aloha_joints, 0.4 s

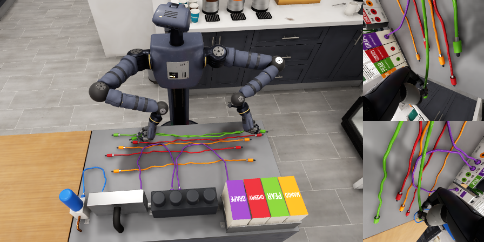R joints 101 30 -120 125 62 -101 34, 421 -237 974, 1 -91 -41, 67 31 -68, 0, tips 16 39 124, 16 57 126, 7 46 61, -10 44 55, -23 43 50. L joints 67 81 -88 136 27 -87 6, 413 434 974, 9 86 -50, -80 36 48, 0, tips 15 -45 122, 15 -62 127, 7 -45 62, -11 -43 56, -22 -42 50. Torso joints 724. Base. Camera 1167 -15 2052, -62 2 -79, 5 100 -2
[1.177, 1.421, -1.528, 2.366, 0.467, -1.514, 0.102, 0.00, 0.015, -0.045, 0.122, 0.015, -0.062, 0.127, 0.007, -0.045, 0.062, -0.011, -0.043, 0.056, -0.022, -0.042, 0.050, 1.766, 0.526, -2.100, 2.188, 1.073, -1.763, 0.598, 0.00, 0.016, 0.039, 0.124, 0.016, 0.057, 0.126, 0.007, 0.046, 0.061, -0.010, 0.044, 0.055, -0.023, 0.043, 0.050, 0.724, 0.000, 0.000, 0.000]

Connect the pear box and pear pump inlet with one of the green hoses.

[1.181, 1.381, -1.498, 2.207, 0.450, -1.198, -0.135, 0.00, 0.021, -0.079, 0.100, 0.026, -0.013, 0.097, 0.007, -0.045, 0.063, -0.011, -0.043, 0.055, -0.022, -0.041, 0.051, 1.779, 0.536, -2.129, 2.114, 0.815, -1.550, 0.390, 0.00, 0.021, 0.079, 0.101, 0.025, 0.015, 0.100, 0.007, 0.046, 0.062, -0.010, 0.043, 0.055, -0.022, 0.043, 0.050, 0.724, 0.000, 0.000, 0.000]
